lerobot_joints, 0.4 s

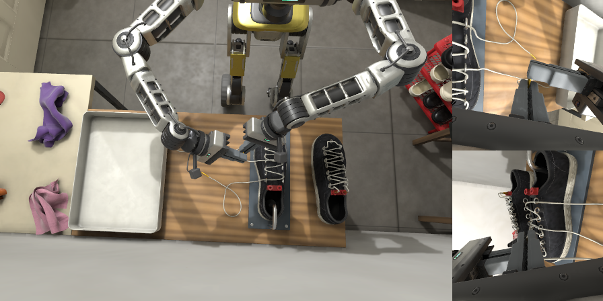R joints 84 46 -82 81 -43 53 5, 554 -98 1031, 17 87 -47, 29 -50 -82, 3. L joints 105 13 -101 82 -80 50 66, 526 -90 1024, 29 -50 -82, -14 -87 48, 3. Torso joints 386. Base. Camera 687 -129 1866, -18 -2 -98, -5 100 -1
{"right_j1.pos": 83.8, "right_j2.pos": 46.0, "right_j3.pos": -82.3, "right_j4.pos": 80.6, "right_j5.pos": -43.5, "right_j6.pos": 52.8, "right_j7.pos": 5.5, "right_grip.pos": 3, "left_j1.pos": 105.3, "left_j2.pos": 13.3, "left_j3.pos": -100.8, "left_j4.pos": 82.3, "left_j5.pos": -79.6, "left_j6.pos": 50.0, "left_j7.pos": 65.7, "left_grip.pos": 3, "t1.pos": 386.3, "forward.pos": 0.0, "left.pos": 0.0, "turn_left.pos": 0.0}

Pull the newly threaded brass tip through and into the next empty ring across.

{"right_j1.pos": 83.8, "right_j2.pos": 46.1, "right_j3.pos": -82.3, "right_j4.pos": 80.6, "right_j5.pos": -43.5, "right_j6.pos": 52.7, "right_j7.pos": 5.5, "right_grip.pos": 0, "left_j1.pos": 105.3, "left_j2.pos": 13.2, "left_j3.pos": -100.8, "left_j4.pos": 82.2, "left_j5.pos": -79.5, "left_j6.pos": 50.1, "left_j7.pos": 65.6, "left_grip.pos": 0, "t1.pos": 386.3, "forward.pos": 0.0, "left.pos": 0.0, "turn_left.pos": 0.0}
